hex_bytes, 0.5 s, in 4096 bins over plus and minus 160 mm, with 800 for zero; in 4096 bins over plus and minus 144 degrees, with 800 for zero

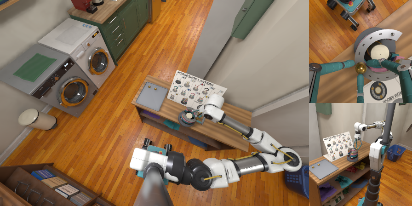R 336 867 266, 0 100 0, 3 0 100, 31, tips 0 -22 200, 19 11 199, -19 11 199. Base. Camera 1014, 0 91 42, 100 1 0

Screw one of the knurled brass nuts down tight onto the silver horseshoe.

7F580A80280380249ED2A800800800800800800800800800800800800
